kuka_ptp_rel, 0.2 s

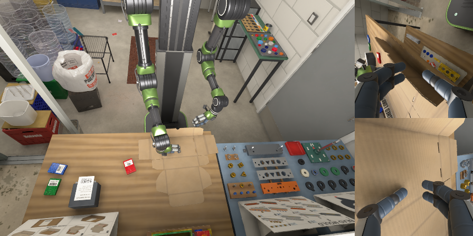R joints -11 17 59 3 -83 -80, 508 -33 830, -11 67 -74, 8 75 66, 26, tips 0 -20 145, 12 23 147, -12 23 147. L joints 8 -23 104 10 -79 -86, 337 131 865, 20 -74 -64, -12 63 -77, 30, tips 0 24 145, 12 -23 147, -12 -23 147. Torso joints 767. Base. Camera 927 -197 1853, -54 17 -82, 13 98 12

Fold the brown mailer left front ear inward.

R: GRIP(50.4)
R: SET_thumb({thumb_x 0.0, thumb_y -2.2, thumb_z -0.9})
L: PTP_REL {A1 5.19, A2 3.70, A3 -6.20, A4 4.48, A5 0.17, A6 -14.23}
L: GRIP(30.0)
